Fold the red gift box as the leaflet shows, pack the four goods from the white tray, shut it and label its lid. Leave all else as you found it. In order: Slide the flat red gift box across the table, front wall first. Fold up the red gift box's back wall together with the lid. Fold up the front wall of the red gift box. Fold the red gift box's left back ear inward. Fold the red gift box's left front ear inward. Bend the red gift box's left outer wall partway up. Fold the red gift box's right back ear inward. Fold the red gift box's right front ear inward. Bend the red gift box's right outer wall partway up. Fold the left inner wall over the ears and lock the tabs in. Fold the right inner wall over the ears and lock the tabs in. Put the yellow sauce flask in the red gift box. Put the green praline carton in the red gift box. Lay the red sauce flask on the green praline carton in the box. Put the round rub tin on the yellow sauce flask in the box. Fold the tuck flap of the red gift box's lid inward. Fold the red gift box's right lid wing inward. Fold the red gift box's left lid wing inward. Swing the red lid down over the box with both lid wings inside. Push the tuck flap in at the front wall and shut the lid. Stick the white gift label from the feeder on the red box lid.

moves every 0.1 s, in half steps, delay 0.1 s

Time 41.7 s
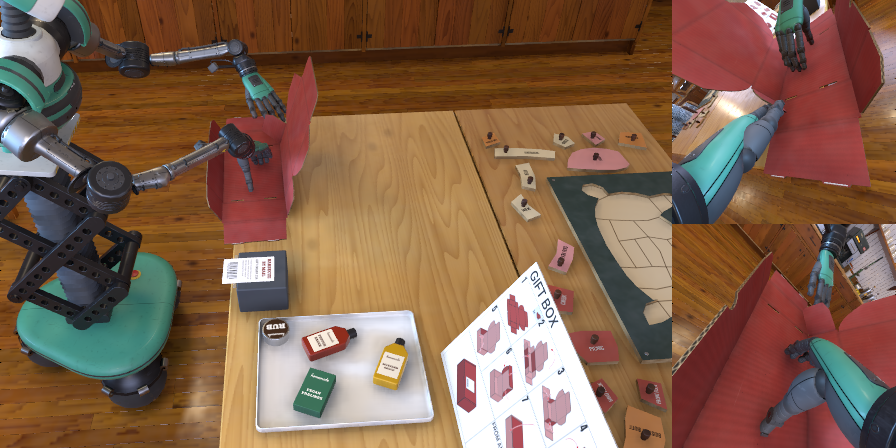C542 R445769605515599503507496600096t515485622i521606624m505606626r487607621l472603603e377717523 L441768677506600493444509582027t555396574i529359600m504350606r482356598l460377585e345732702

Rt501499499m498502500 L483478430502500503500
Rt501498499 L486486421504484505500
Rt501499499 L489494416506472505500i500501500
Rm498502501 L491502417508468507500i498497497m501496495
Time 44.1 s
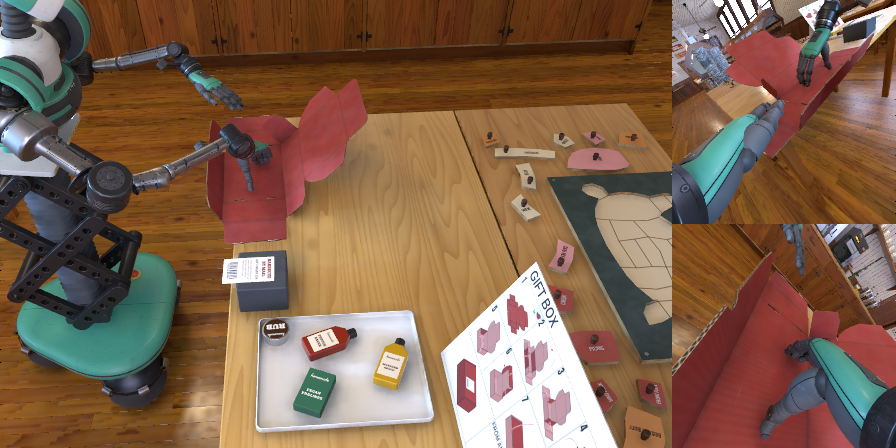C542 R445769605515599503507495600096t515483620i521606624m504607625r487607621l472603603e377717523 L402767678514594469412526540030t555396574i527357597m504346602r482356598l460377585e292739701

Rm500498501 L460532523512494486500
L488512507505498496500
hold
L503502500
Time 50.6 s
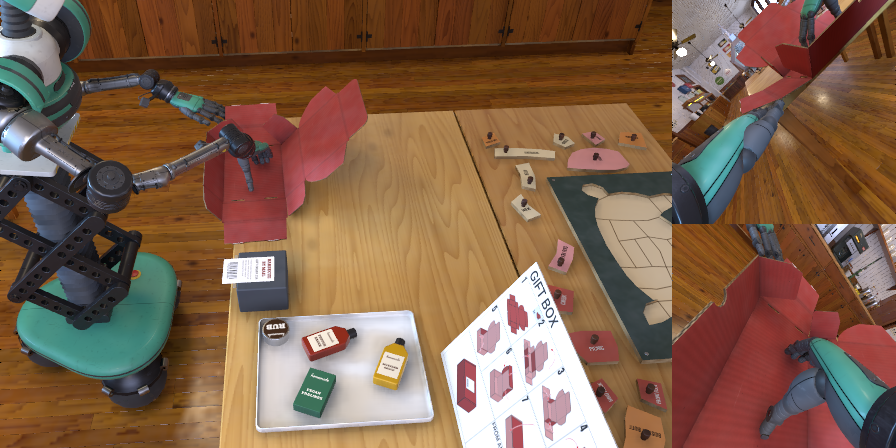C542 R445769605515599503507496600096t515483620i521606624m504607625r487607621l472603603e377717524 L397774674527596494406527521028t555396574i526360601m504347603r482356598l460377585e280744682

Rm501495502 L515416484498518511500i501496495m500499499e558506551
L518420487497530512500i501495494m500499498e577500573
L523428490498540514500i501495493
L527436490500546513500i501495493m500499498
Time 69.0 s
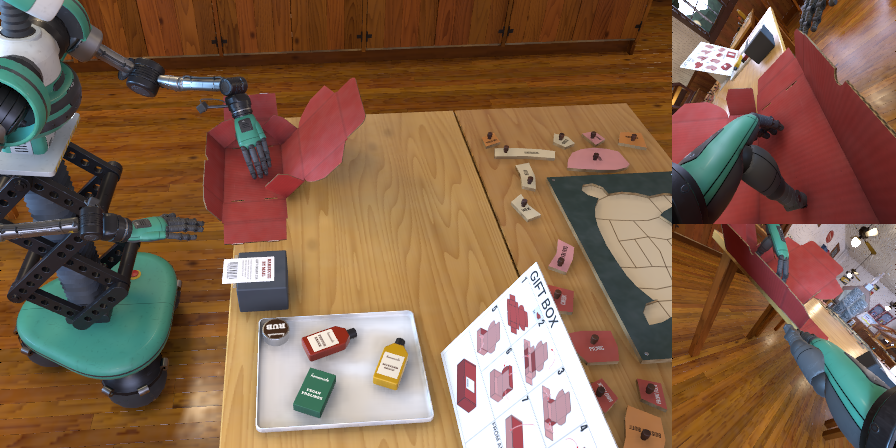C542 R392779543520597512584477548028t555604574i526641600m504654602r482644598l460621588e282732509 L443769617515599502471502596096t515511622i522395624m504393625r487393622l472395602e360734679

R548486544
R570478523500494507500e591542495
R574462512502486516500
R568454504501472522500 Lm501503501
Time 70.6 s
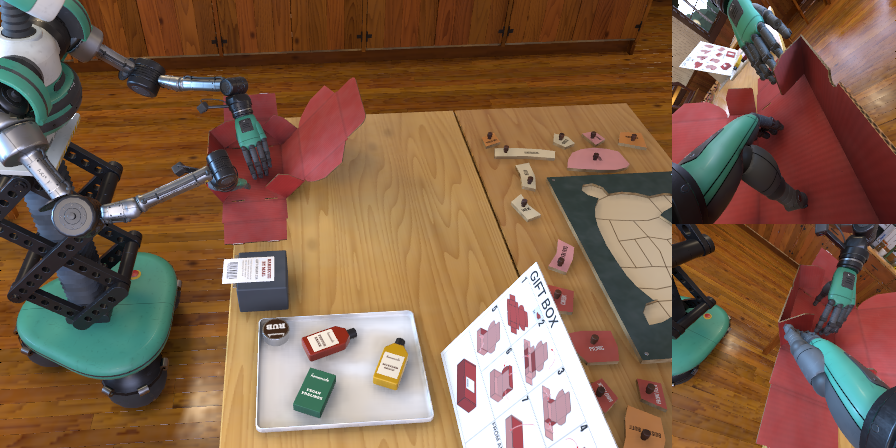C542 R430763560486598488498512599029t555604574i526641600m505655600r482644598l460621587e365727515 L443769617515599502471502596096t516512622i521394624m504393625r487393622l472395602e360734678

R484506519495498514500i502503496m499498502 Lt501496501
R498498491503506498500i502503495
R508490454513522480500 Lm501503502
R505488429517538470500i502503495 Lt501496501
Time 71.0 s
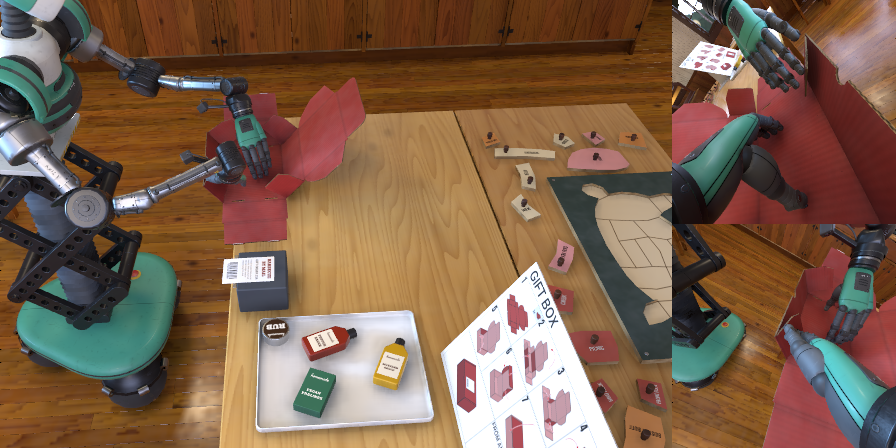C542 R427763563479597486497514599028t555604574i526641600m504653602r482644598l460621587e365728516 L443769617515599502472502596096t515512622i521394624m504393625r487393622l472395602e360734678

R490494420514546469500i501503494
R475502429512552473500i500503496
R464514445513560480500i500502497e368518446
R457520459515566484500e366520470 Lm500503501
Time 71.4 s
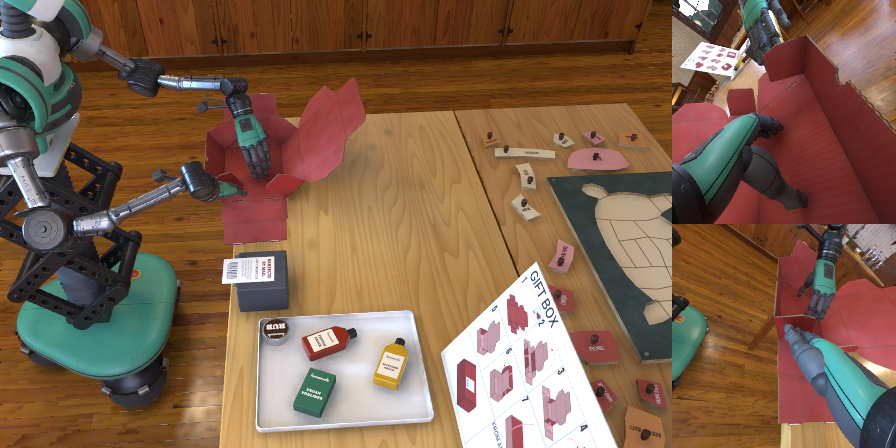C542 R424762547500600501535499594029t555604574i527642599m504653602r482644598l460621587e338732499 L443769617515599502471502596096t515512622i521395624m504394626r487393622l472395602e360735679

R459524468516566488500i500502497e367522492 Lm500503500
R459524468512560489500i500502497
R450530467501548492500
R438534464492536493500
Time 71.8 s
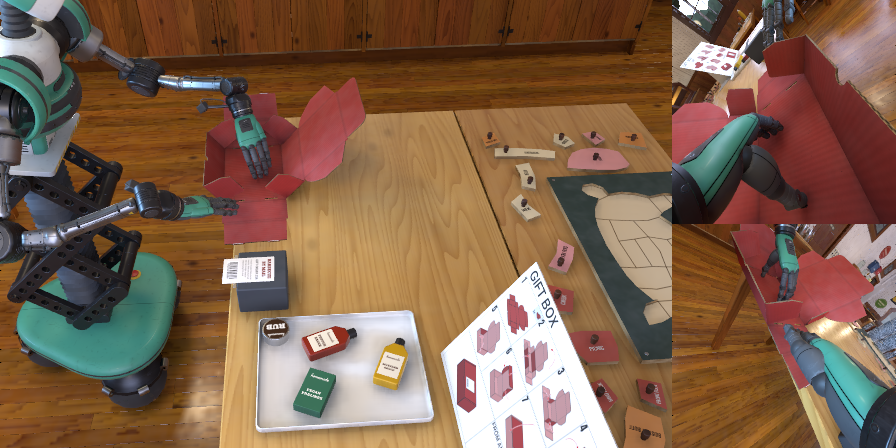C542 R416767540512599509572486567028t555604574i527641600m504653602r482644598l460621587e311735499 L443769617515599502472502596096t515512622i521395624m504393625r487393622l472395602e360734679

R431536461486528495500
R442530466486520498500 Lm501504501
R468516481492510499500
hold
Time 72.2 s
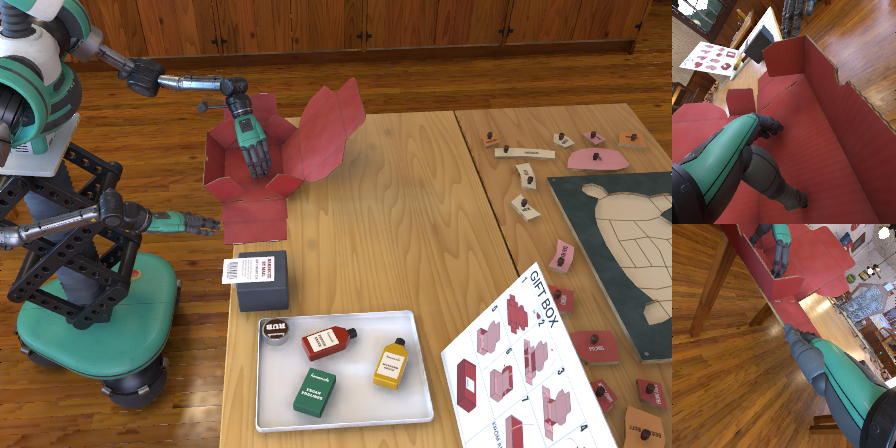C542 R404772532516599499583487554028t555604574i527641600m504653602r482644598l460622587e296734503 L443769617515599502472502596096t515511622i521395624m504393625r487393622l472395602e360734678

hold
hold
hold
hold
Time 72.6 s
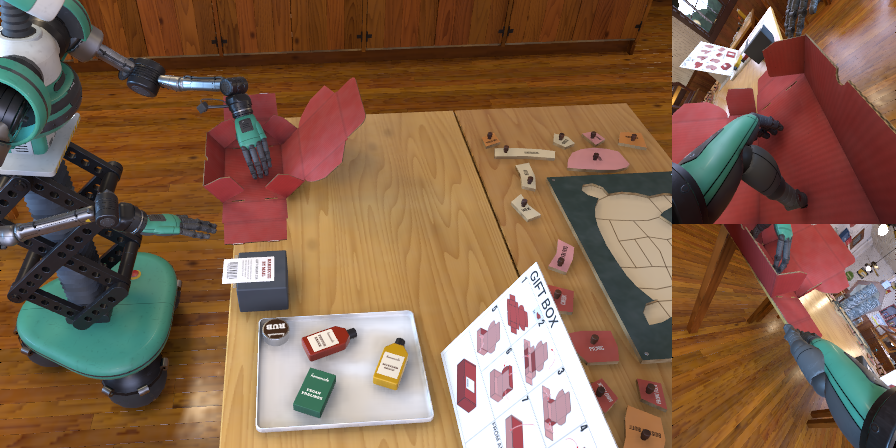C542 R403773532516599498584488553028t555604574i527641600m504653602r482644598l460622587e294734503 L443769617515599502471502596096t515512622i521395624m504393625r487393622l472395602e360734679

R503504500
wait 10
Rl500501498
Rl500502497
Lm501505502
Rl499502497
hold
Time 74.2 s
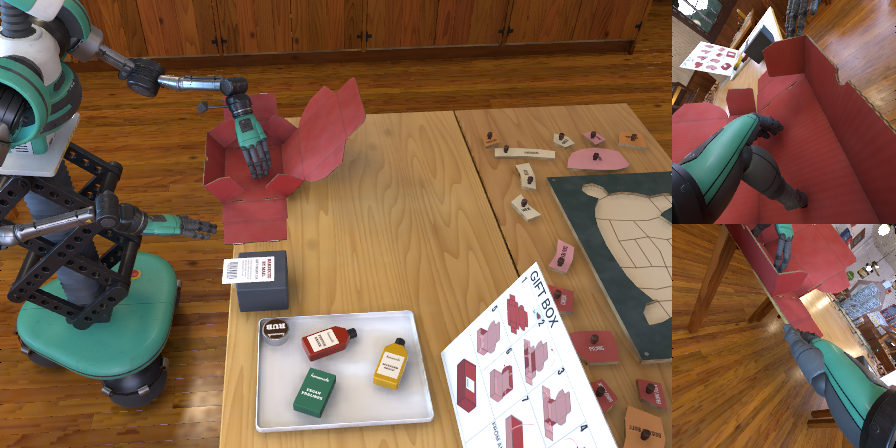C542 R403773532516599498584488554028t555604574i527641600m504653602r482644598l461622587e294734503 L443769617515599502471502596096t515512622i521395624m504393625r487393622l472395602e360734679

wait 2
Lt502497501
R501506502502502499500 Lm501504501
R496542508511508492500
R492578516520514487500 Lm501504500
R502582519521516484500
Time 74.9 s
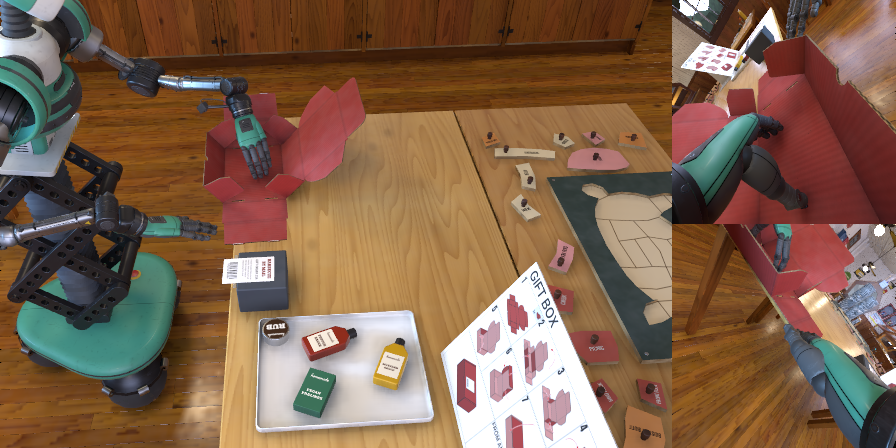C542 R402776533518598501584484551028t555604574i527641600m504653602r482644598l460621587e292735506 L443769617515599502472503596096t516512622i521395624m504394626r487393622l472395602e360734679

R518564517518514487500e492526543
R540538513e522528526
R552510509503502498500e543526511
R541468505
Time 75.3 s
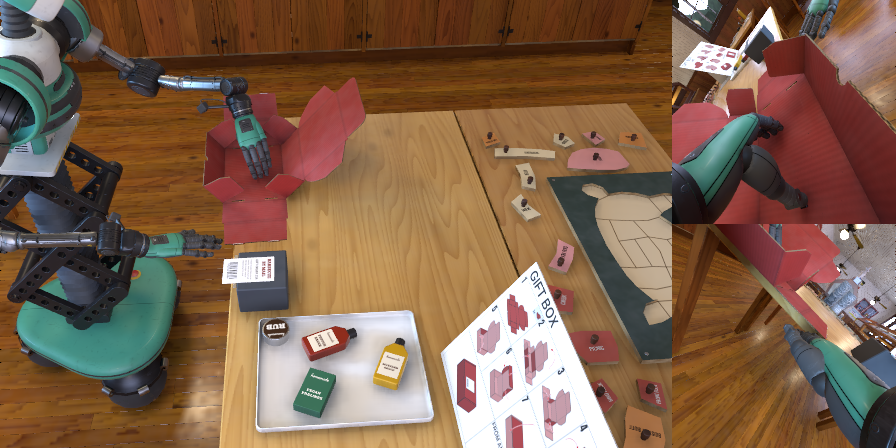C542 R406790536527596511587471540028t555604574i527641600m504653602r482644598l460621587e290740514 L443769617515599502471502596096t515512622i521395624m504394625r487393622l472395602e360734678

R517436502
R511420504500498503500 Lm501503501
R517418510500498507500
R516416515500496510500
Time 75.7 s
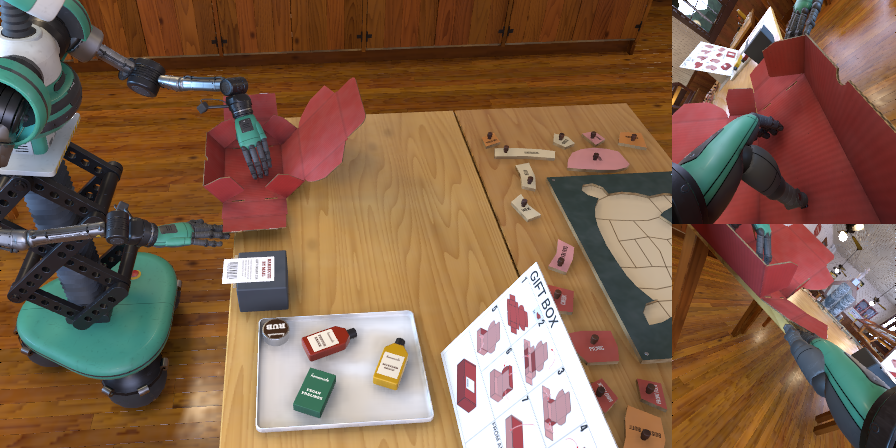C542 R411779537526596511587472541028t555604574i527641600m504652603r482644598l460621587e295741513 L443769617515599502471502596096t515512622i521395624m504394625r487393622l472395602e360734678

R512414519500492510500i500502497
R513416518500478513500
R518422517499464516500i501504495e586476448
R524432515498456514500i501505494
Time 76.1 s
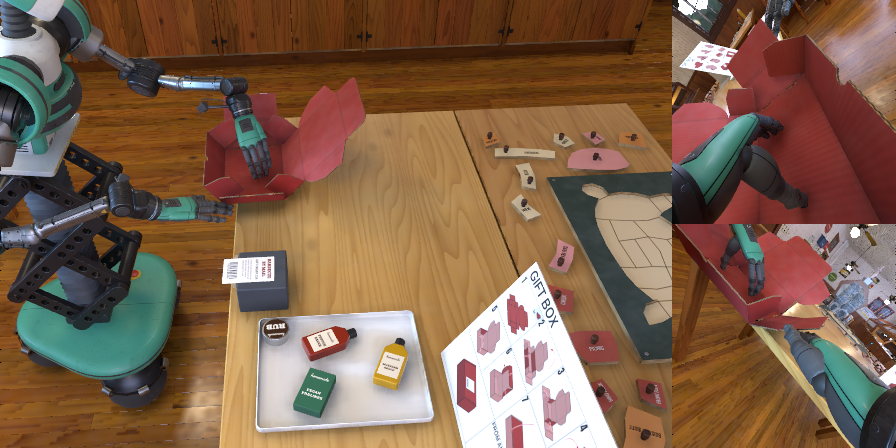C542 R414762541518598512585478548027t555604574i526639602m504653602r482644598l460622587e306740505 L443769617515599502471502596096t515512622i521395624m504394625r487393622l472395602e360734678

R524442519498454514500i501505493 Lt502497500
R524452529498456514500i502505493
R525460536500458513500i502504493
R521470544500464513500i502504493 Lm501503502
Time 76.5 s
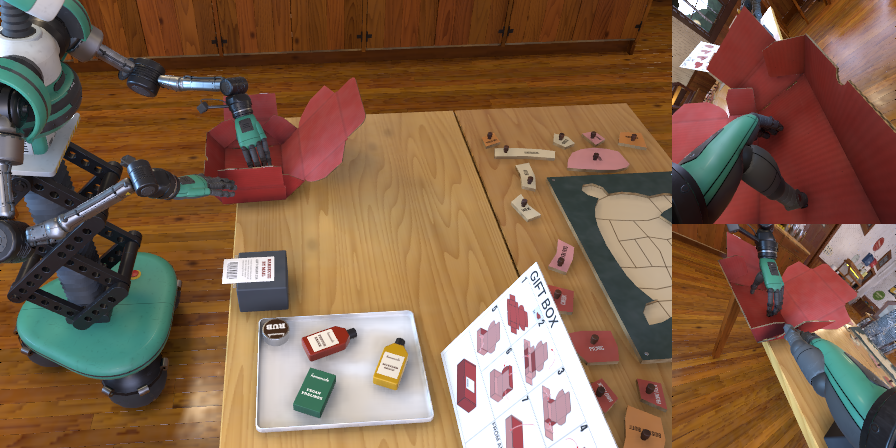C542 R418748546502599513564489576028t555604574i526641600m504653602r482644598l460622587e332731497 L443769617515599502471502596096t516512622i521395624m504394625r487393622l472395602e360734679

R516480548500470510500i502504493 Lt503497501
R513490550500476510500i502504492
R511498544502482509500i502505491 Lm500503501
R508500527501490504500i502505491
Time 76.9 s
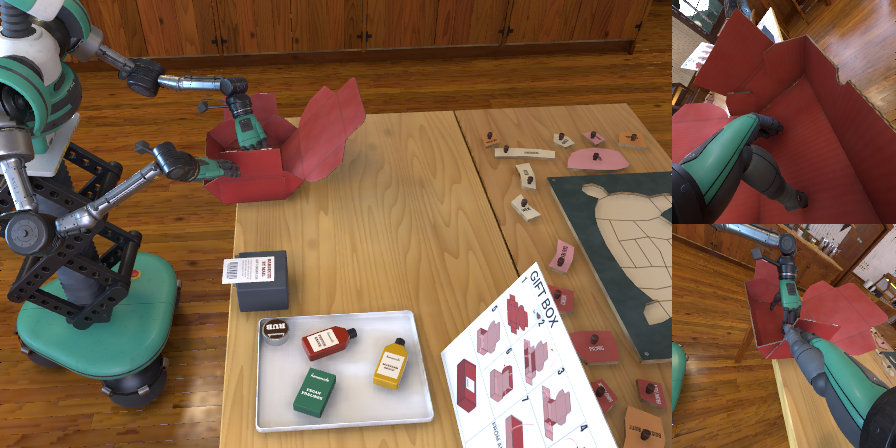C542 R421744556491599512548494588030t555604574i527645595m504653602r482644598l460622587e345730500 L443769617515599502472503596096t516512622i521395624m504394626r487393622l472395602e360734679

R504500502i501504492
R506494458498500501500i501501496
R513486418496502505500i500500499 Lm500503500
R516484398495504506500i500499502 Lm500503500
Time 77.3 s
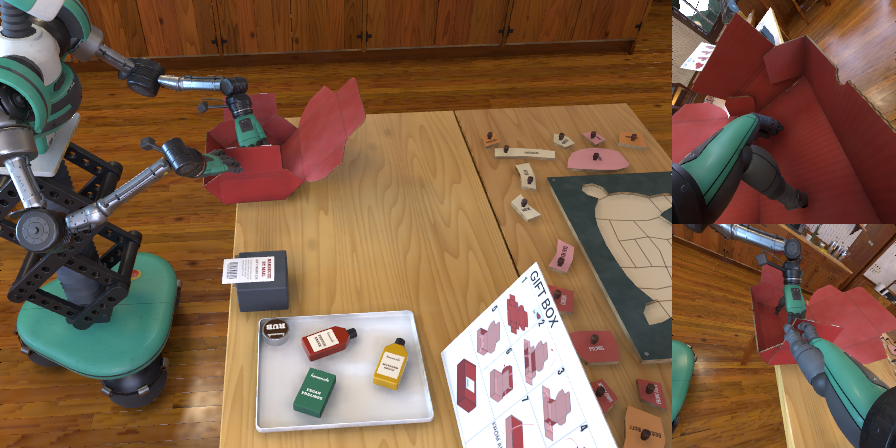C542 R421744555489599512545495589032t555604574i528648587m504653602r482644598l460622587e346729500 L443769617515599502472502596096t516511622i521395624m504394626r487393622l472395602e360734679

R518488397495504504500i500499503
R519494401494506502500i500498504
R520496410494506502500i499498505
R514498445494504502500i499498505
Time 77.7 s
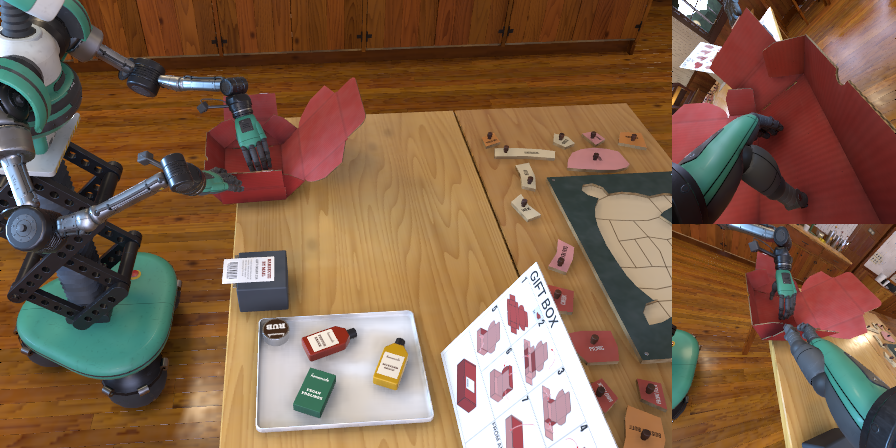C542 R424742533487599509548499588031t555604574i528647590m504653602r482644598l460622587e345723495 L443769617515599502472502596096t516512622i521395624m504394625r487393622l472395602e360734678

R506500481i499498504
Ri500498503l500501498
hold
Ri500499501 Lm501502501
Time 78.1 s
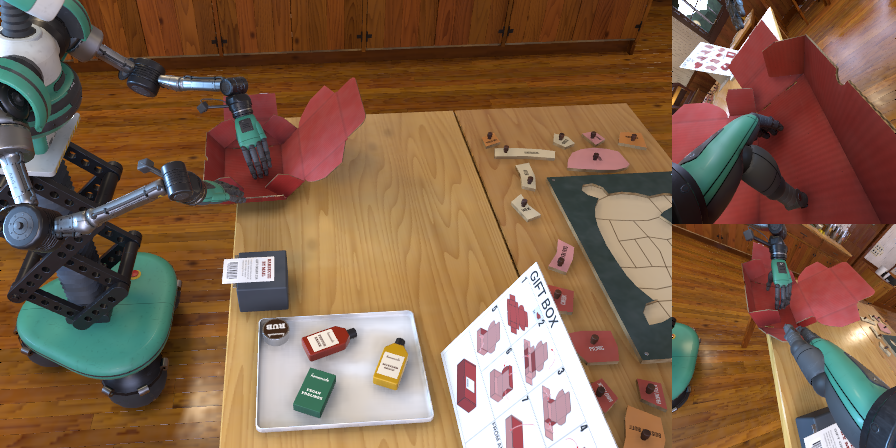C542 R426741526486599507550501587030t555604574i527644596m504653602r482644598l460622587e346721493 L443769617515599502472502596096t516512622i521395624m504394625r487393622l472395602e360734678

hold
hold
hold
hold
hold
hold
hold
Lm500502501
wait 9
Lm500502500
hold
hold
hold
hold
hold
hold
hold
Lm501502501
hold
hold
hold
hold
Rl500502497 Lm500502501
hold
hold
hold
Rt501500501i500500501l499501498
Rt514489507i498494507m500497504r500500501
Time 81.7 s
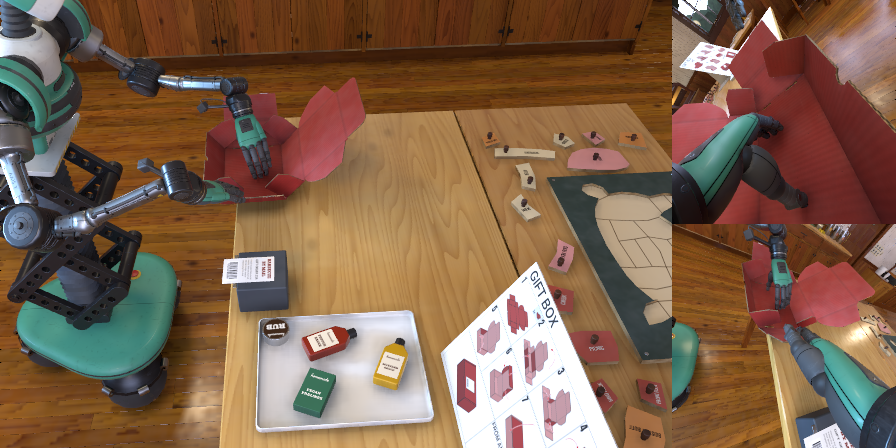C542 R426741526486599507550501587029t555604574i527643597m504653602r482644598l461621587e346721493 L443769617515599502472502596096t516511622i521395624m504394625r487393622l472395602e360734678

Rt523462524i496481518m500484513r501493508l501500500
Rt508433541i495472522m500473519r503484514l504495505
Rt470414543i496474517m500462517r504475517l508489511
Rt441421525i498480510m500473510r504473515l509488510
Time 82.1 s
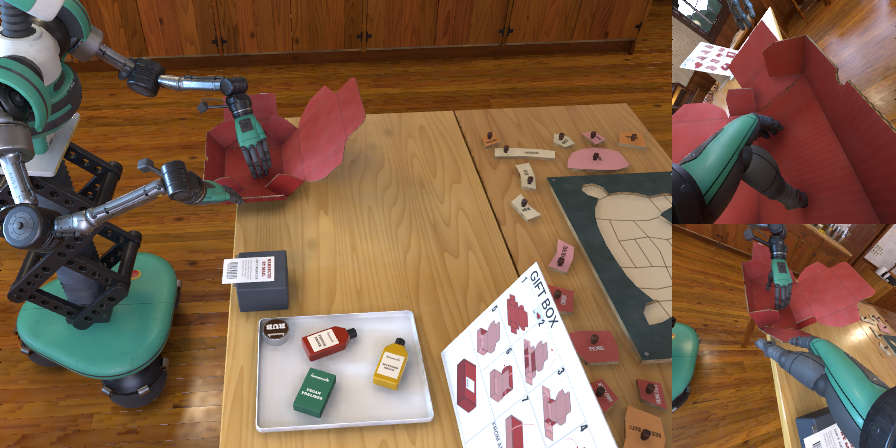C542 R426741526486599507550501587057t574553608i522621617m504631619r485632609l464616593e346721493 L443769617515599502472502596096t516511622i521395624m504394625r487393622l472395602e360734678

Rt450452508m500484504r502480509
Rt473477497m500493501r501489505l503496503
Rt490492498l501497502
hold
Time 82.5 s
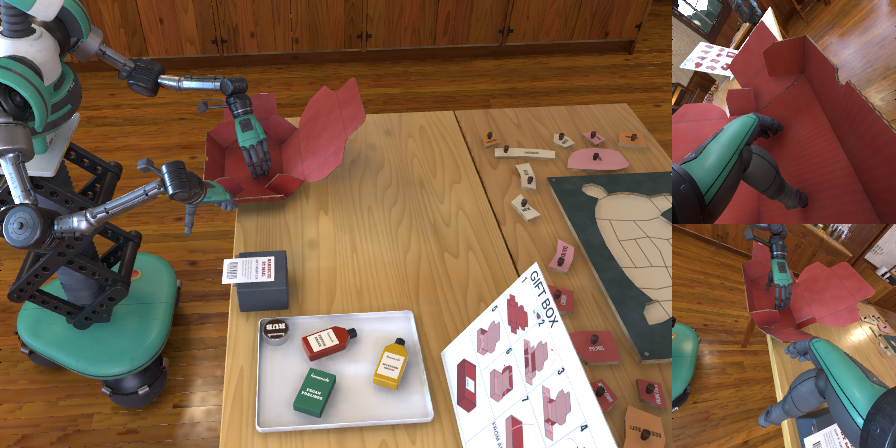C542 R426741526486599507550501587096t516489623i521606624m504607626r487608622l471605602e346721493 L443769617515599502472502596096t516511622i521395624m504394625r487393622l472395602e360734678

Rr500499500
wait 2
R498482541490508503500
R495462584479518506500
R492452606473522508500
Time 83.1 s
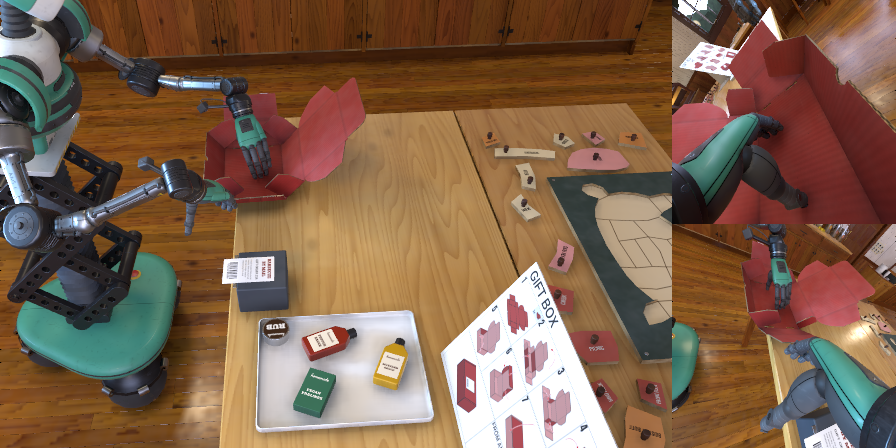C542 R425739531485599502553506585096t515488623i521606624m504606626r487607622l471604602e348720494 L443769617515599502472502596096t516511622i521395624m504394625r487393622l472395602e360734679

R492452606474522509500
R493456605476524508500
R493466605479526508500e570476540
R492492606487534512500e558470531
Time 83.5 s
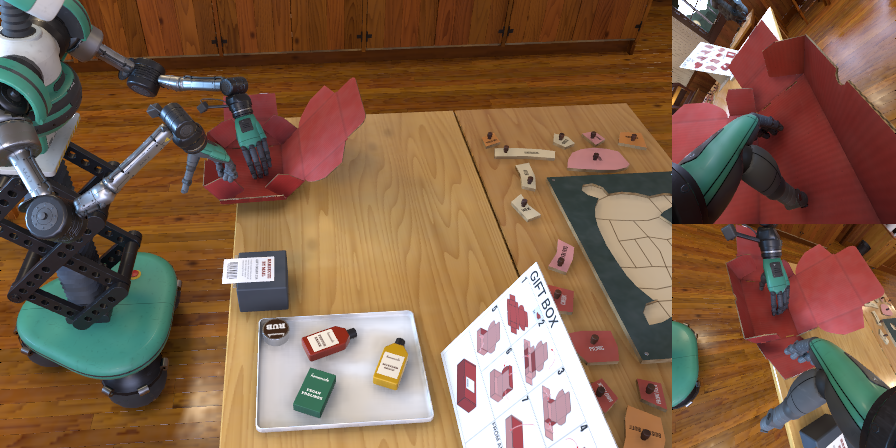C542 R424730550479597488563523574096t515488623i521606624m504606626r487607622l471604602e358718499 L443769617515599502472502596096t516511622i521395624m504394625r487393622l472395602e360734678

R491516604495542516500e547484537
R491528604499544518500e543494545
R491534599499542518500e538504551
R495558574501532514500
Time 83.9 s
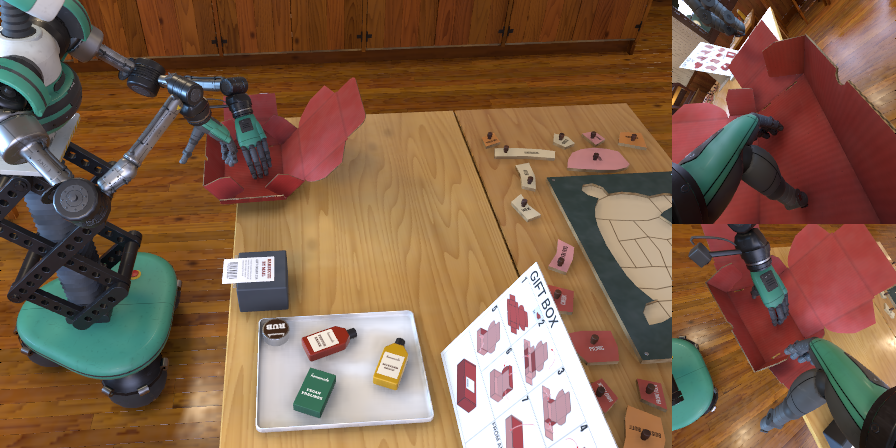C542 R421731573465593489577536552096t515488623i521606624m504606626r487607622l471604602e369714508 L443769617515599502472502596096t516511622i521395624m504394625r487393622l472395602e360734679

R501582544501518512500
R504594522502508509500
R508592514504502505500
R512586509
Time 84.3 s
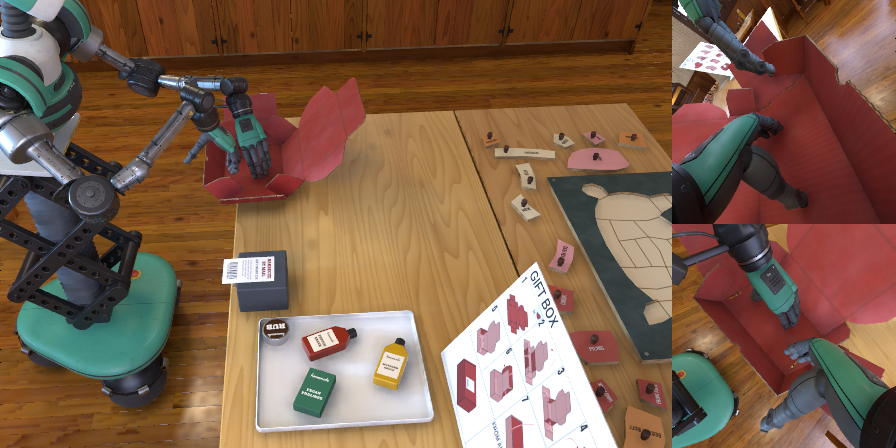C542 R420746584455589495581543540096t515488623i521606624m504606626r487607622l471604602e371720515 L443769617515599502472502596096t516511622i521395624m504394625r487393622l472395602e360734679

R516574505
R529544508500500500500
R542516513
R552500516
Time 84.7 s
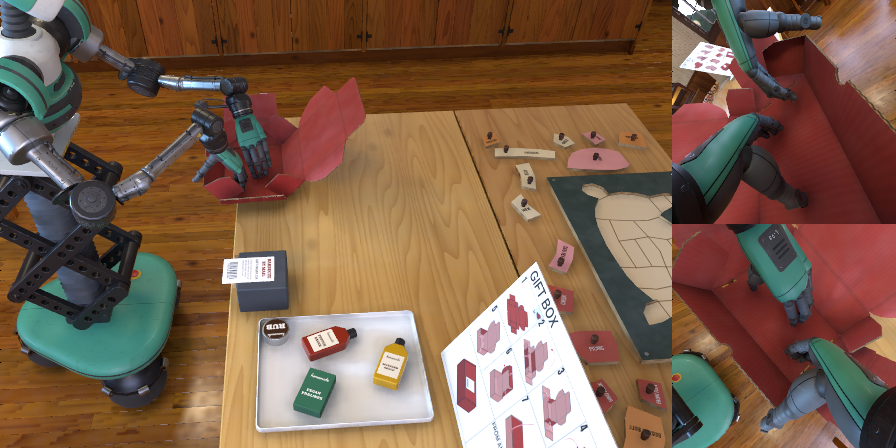C542 R423761586453588496580544540096t515488623i521606624m504606626r487607622l471604602e369724517 L443769617515599502472502596096t516511622i521395624m504394625r487393622l472395602e360734679

R550502513
R534508509
R518516504t500509503
R508522501t500514505
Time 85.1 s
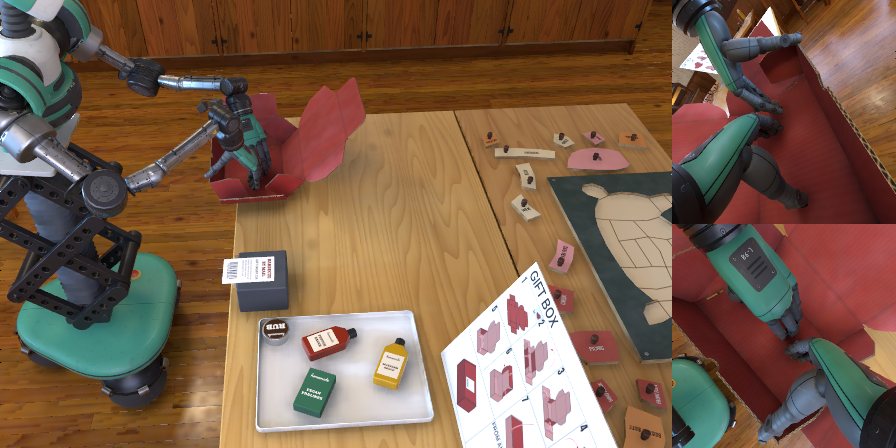C542 R432760589453588496580544540096t515478619i521606624m504606626r487607622l471604602e374722524 L443769617515599502472502596096t516511622i521395624m504394625r487393622l472395602e360734678

R507524500t499518507
R506524501t498521508 Lm502502500
Rt498526509
Rt498530510m499504499
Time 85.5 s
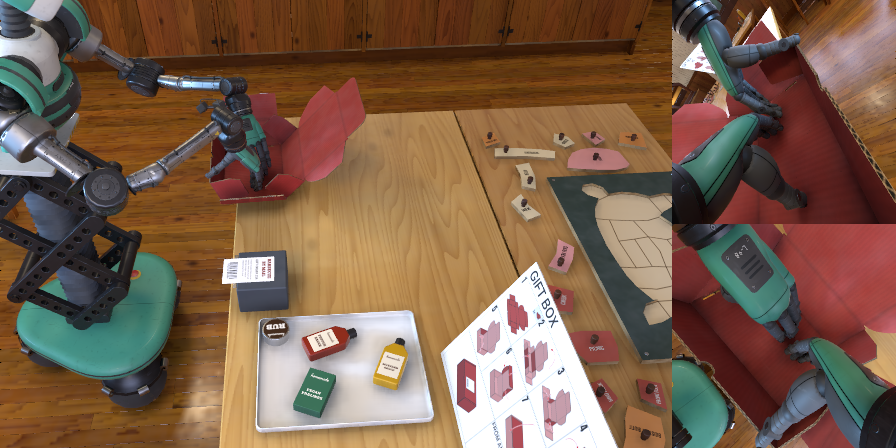C542 R433762589454589496580544540096t516472616i521606624m504603626r488606622l471604602e374722525 L443769617515599502472502596096t515511622i521395624m503393625r487393622l472395602e360734678

Rt498533511m499505499r500502499
Rt498536511 Lm501502501
Rt498539511m499505500
Rt498542511
Rt498544511m499505500
R504522499t497545510 L501502502
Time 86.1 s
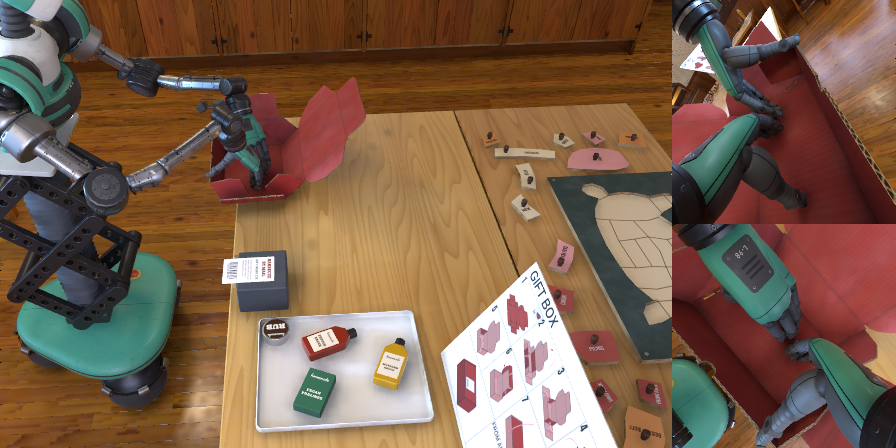C542 R433761589453588495580545540096t516475617i521606624m504605625r487607621l471604602e375722525 L443769617515599502472502596096t515511622i521395624m504394625r487393622l472395602e360734678

R504520499m500505499 L501462502
R504520499 L502420506498496504500
Rt498541508m500507499 L504398519496488508500t498502501m500499500
L504400535495478514500t497503500
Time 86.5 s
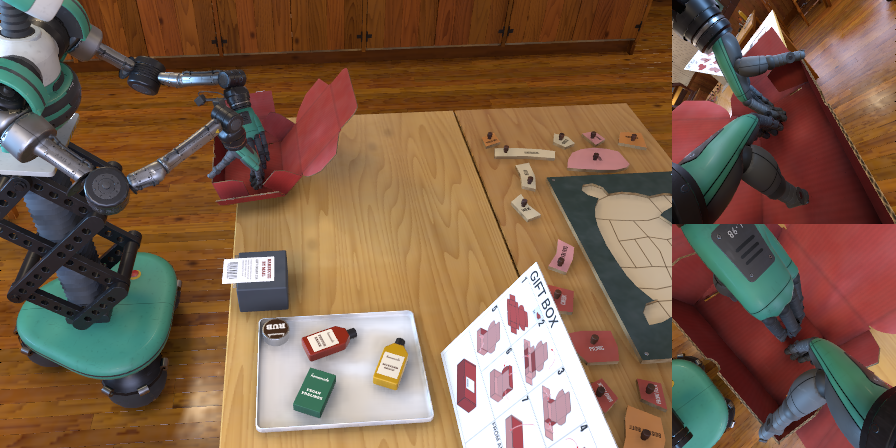C542 R433760589454588495580544540096t514482621i521606624m504604625r488605621l471604602e375722525 L442758618514599502470503595096t518509623i521395624m505395626r487393622l472395602e362731681

Rm499507499r499502500 L502406546493468518500
Rt499537507m499508499 L501416559491462522500
Rr499503500 L505444581490456523500e493492528
Rm499508499 L510472597488452521500
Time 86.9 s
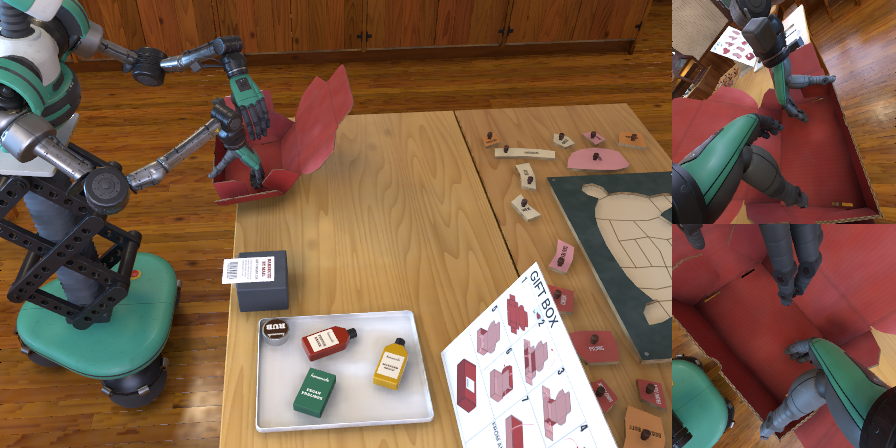C542 R433760589454589495580544540096t513483621i521606624m504605626r488605622l471604602e375721525 L441740627503600499451503587096t516512623i521395624m505394626r487393622l472395602e364728684

Rm499509498 L513488608487448520500
Rt500536506 L514490612486448521500
Rr499504499 L512492610487448522500
Rt501535506 L514498606486448521500
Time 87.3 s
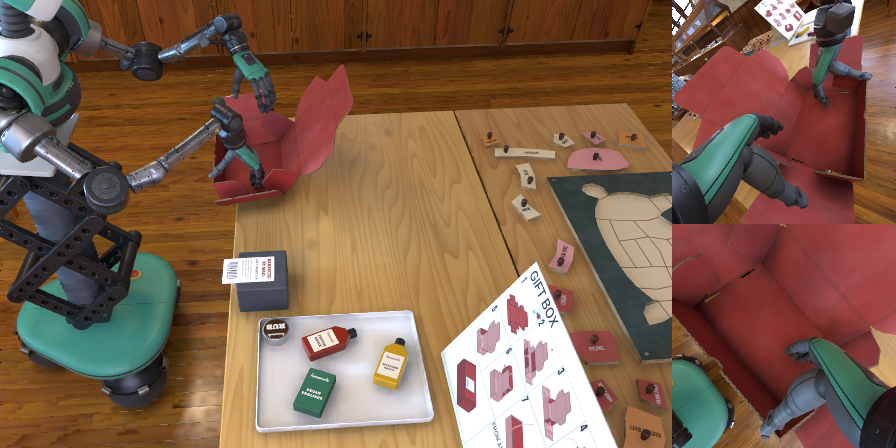C542 R433760589454589495580544540096t513484621i521606624m504606625r488605622l471604602e375721525 L441735648491599487423501563096t515512623i521395624m505394626r487393622l472395602e359728692

Rt501535506 L516516595478448517500
Rt501536506r498505499 L519534586468448514500
Rt501537506 L519544583465446514500
Rm500508499 L520550577464446512500
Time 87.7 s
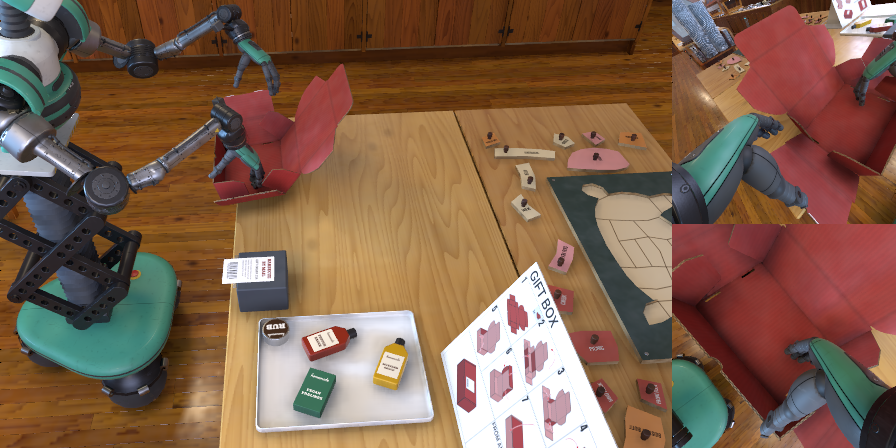C542 R433760589454589495580544540096t514484621i521606624m504606625r488606622l471604602e375721525 L443737670488592462403498526096t515512623i521395624m505394626r487393622l472395602e351731698

Rt502537506m500508499 L525566564463450507500
L535576541462456503500
Rr498506498 L548568501461468501500
L561554462463480500500
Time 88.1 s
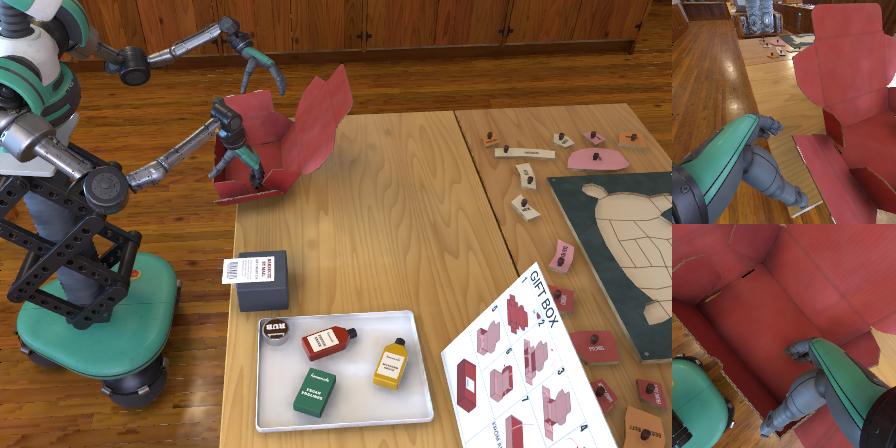C542 R433760589454589495580544540096t514484622i521606624m504607625r488606622l471604602e375721525 L448748680500579439400496495096t515512623i521395624m505394626r487393622l472395602e345736697

L568540437465488496500
Rt503537506 L567532425468492497500
L558526424472494499500
L548520424478496501500
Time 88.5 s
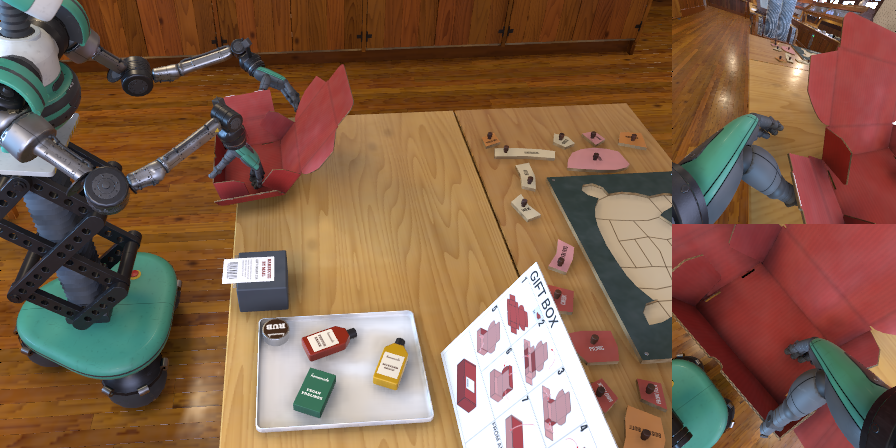C542 R433760589454589495580544540096t514484622i521606624m504607625r488607622l471604602e375721525 L460755669508560421401494485096t515512623i521395624m505394626r487393622l472395602e351738686

L535512426484498502500
L526508431491502504500
L515500439496508511500
L505492449497514520500
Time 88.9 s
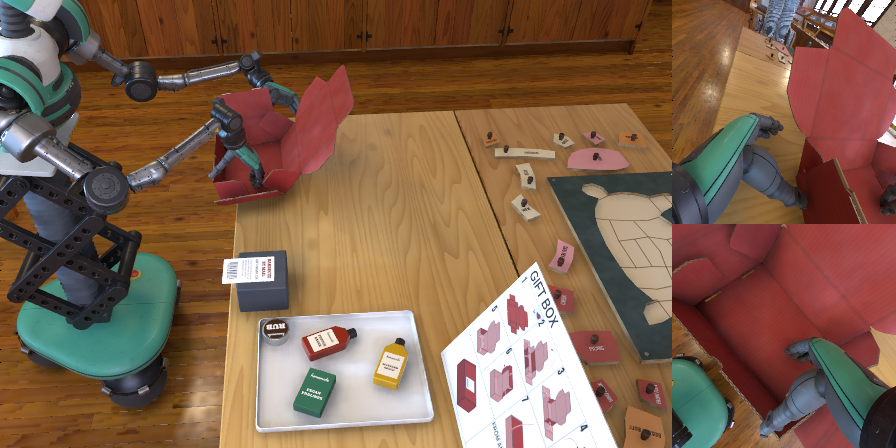C542 R433760589454588495580544540096t514484622i521606624m504607625r487607622l471604602e375721525 L466757654508550414402491485096t514513622i521395624m505394626r487393622l472395602e356738678

L493484460500520527500
L482478466504522532500t503500500
L475478466505520534500
Rm501507499 L472480469505516534500t508501500
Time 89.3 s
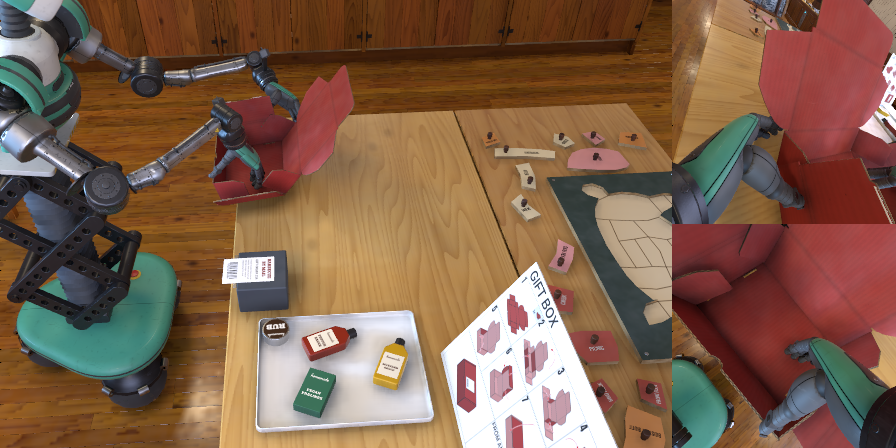C542 R433760589454589495580544540096t515484622i521606624m503607625r487607622l471604602e375721525 L463754645488549414404474498096t510511622i521395624m505394626r487393622l472395602e362732677

Rr500505498 L468482474503506530500t509501500e503494508
L469486478502500526500t510501500i501501501e490506510
L476494485500498517500t509498501i501502501m499500500
Rr500505499 L487500490500498510500t508496502
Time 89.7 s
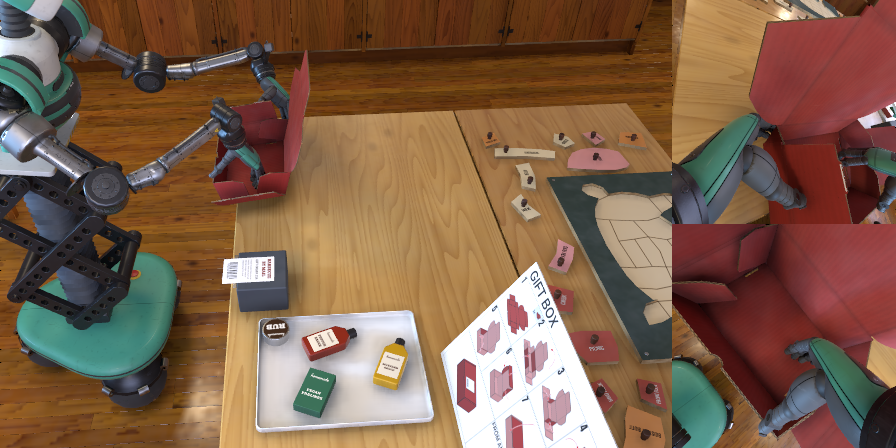C542 R434760589455589495581543540096t516485622i521606624m503606625r487607621l471604602e375721525 L455749641472547416412453503096t515512622i521394624m505392625r487390620l472395602e363731679

Rt500536505r500505499 Lt507496501i500500501r501505502
Rm501508498 Lt505497501i500499500m500504500r501507502
Lt504498500r501508503
Lt503498500m500505500r501510503
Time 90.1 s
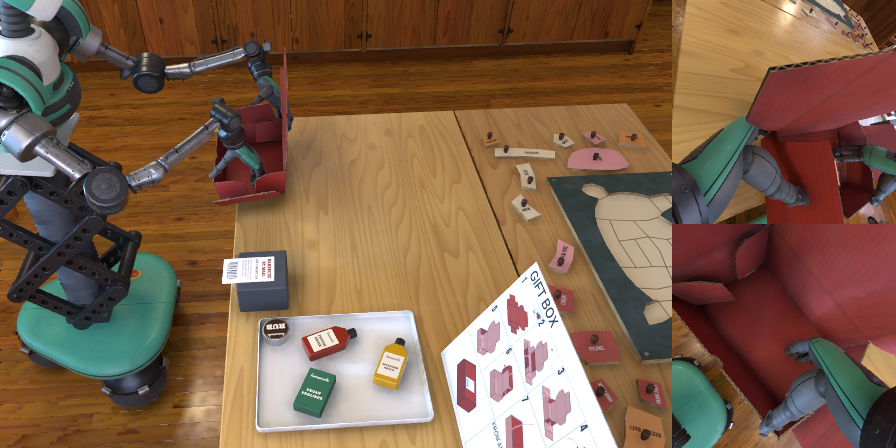C542 R434760589455589495581543540096t515485622i521606624m504606625r487607622l471604602e375721525 L453748641472546416413452502096t518510623i521394624m504391625r487388620l472395602e363731679

Rm501507499 Lm499505501
Rt500535505 Lt503497501r500511503
Rt500534505 Lt502497501m500506502r500512504
Lr501512504
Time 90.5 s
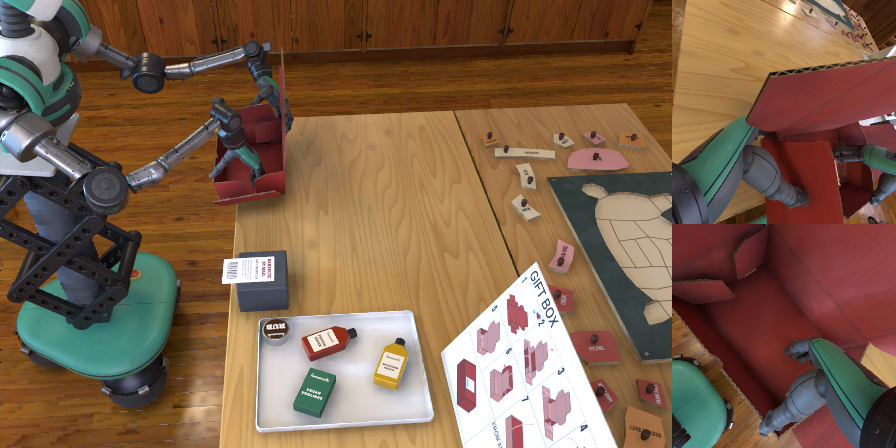C542 R434760589455589495581543540096t515485622i521606624m504607625r488607622l471604602e375721525 L453748641472546416413452502096t517511623i521394624m504392625r487389620l472395602e363731679

Rt500533505 Lt502496501m500505501r501513503
Rt500532505m500507499r500506498 Lr501513503
Rt500532506 Lt502496501
Rt500531506m500507499 Lt502496501r501512503
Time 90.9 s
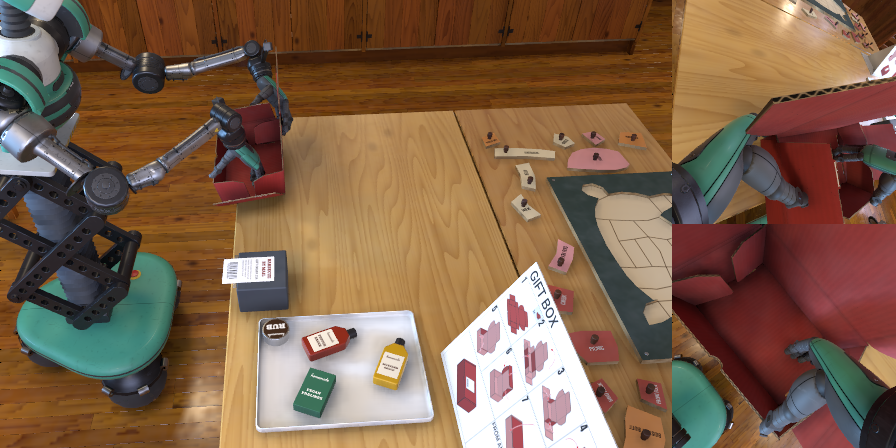C542 R434760589455589495581543540096t515484622i521606624m505607625r488606622l471604602e375721525 L453748641472546416413452502096t516511623i521394624m504395625r487391621l472395602e363731679

Rt500530506 Lr501513503
Lt502496501
Rr500507498 Lr502513503
Rm499507499 Lt501496501m501502500r502513503
Rt500531506
Lr501514503
Rr500508498 L502504493500500503500m500501501
Rt500532506
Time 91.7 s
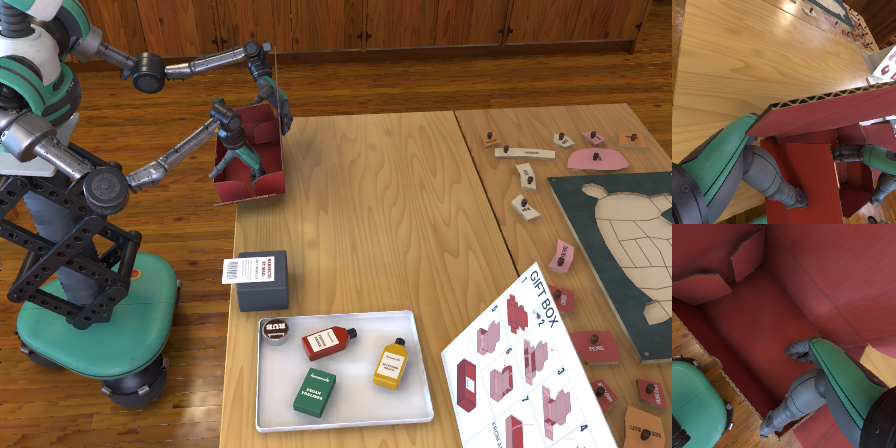C542 R434760589455589495581543540096t514484621i521606624m504606625r488606622l471604602e375722525 L453748641472546416413451502096t516511623i521394624m504395625r487392621l472395602e363731679

hold
Rt501532506m499507499 Lm501500500
Lr502514504
Rr499508498 Lm500500499
Lm499499500r502515504
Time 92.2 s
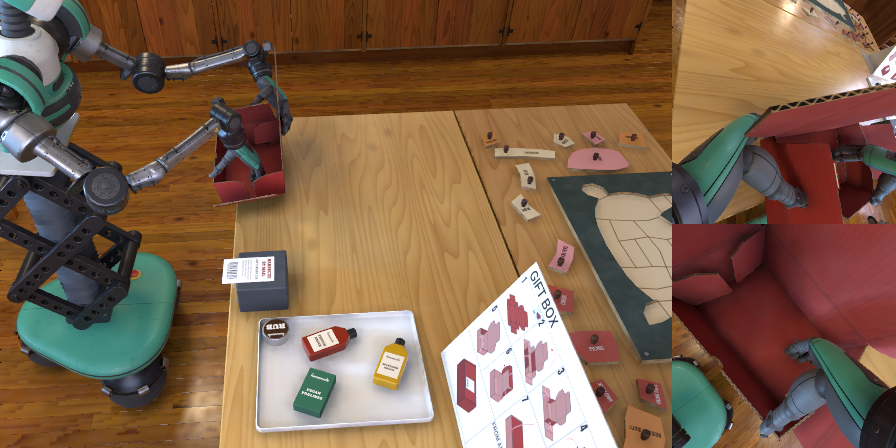C542 R434760589455589495581543540096t514484622i521606624m504606625r488606622l471604602e375721525 L453748641472546416413451502096t515511623i521394624m505395626r488392622l472395602e363731679

Rt501533506r499509498 Lm499499500
Lr501515503
Rm499507499r500509497
hold
Rt502533506
Rm498506499r500509496 Lr501515502
hold
